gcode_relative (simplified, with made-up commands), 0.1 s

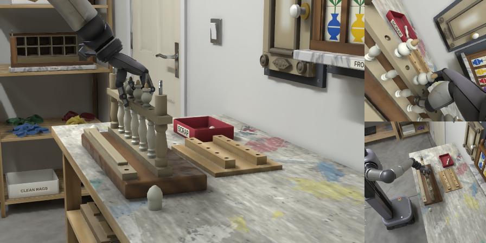R 513 -160 153, 0 -19 -98, 100 -2 0, 25, tips 13 21 104, 20 58 105, 6 58 105, -8 29 57. Base. Camera 162 -1399 364, 35 92 -20, 94 -35 0

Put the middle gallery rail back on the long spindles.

G91 G1 X0.0 Y0.0 Z0.0 A0.0 B0.0 C0.0 S23.9
M100 (thumb) -2.2 -22.4 7.2
M100 (index) 1.4 10.8 2.9
M100 (middle) 0.8 10.9 4.0
